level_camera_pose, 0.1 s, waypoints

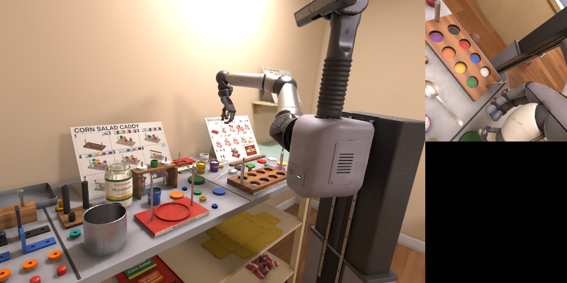R 72 165 1166, -28 92 27, 65 39 -65, 16, tips 13 25 104, 20 54 105, 5 53 105, -9 34 56. Base. Camera 1317, 1 23 97, 100 -6 0
R518541541472592527565539435016t500500500i500500500m500500500r500500500 B500500500

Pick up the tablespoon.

R518547541472592527565539435016
